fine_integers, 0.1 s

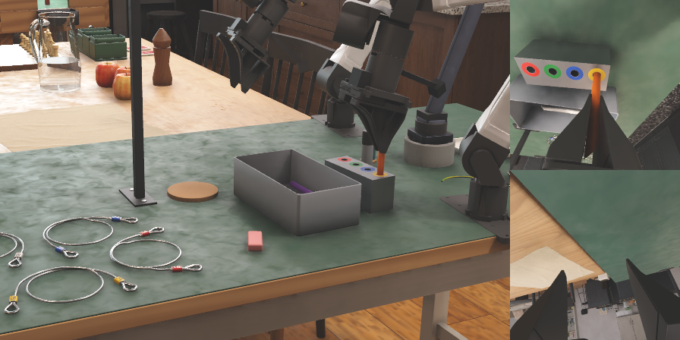R 303 -296 108, 63 5 -78, 0 100 6, 75. L 220 219 111, 28 2 -96, -11 99 -1, 10. Camera 858 1437 505, -31 -90 -31, -95 32 2
30344,-29594,10837,285,24613,799,7500,21977,21888,11088,-1529,28491,77,976

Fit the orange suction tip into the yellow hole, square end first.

30342,-29590,10835,283,24614,800,7500,21989,21877,10060,-1530,28488,73,0
